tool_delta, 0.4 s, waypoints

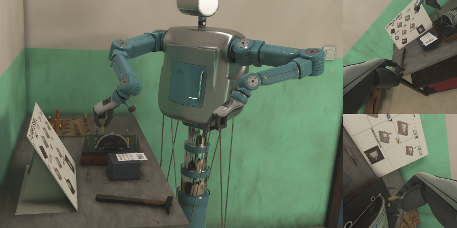R -254 529 1747, -8 90 42, -98 0 -19, 0, tips 16 37 124, 16 58 125, 7 45 63. L 211 483 1555, 0 100 0, 83 0 55, 0, tips 33 -78 95, 29 -110 121, 5 -40 64. Base. Camera 1535, 2 26 97, 100 -6 0

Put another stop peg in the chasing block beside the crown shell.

R523501547499499501500t502513496i502487495m500500500 L500500500t500500500i500500500m500500501 B500500500
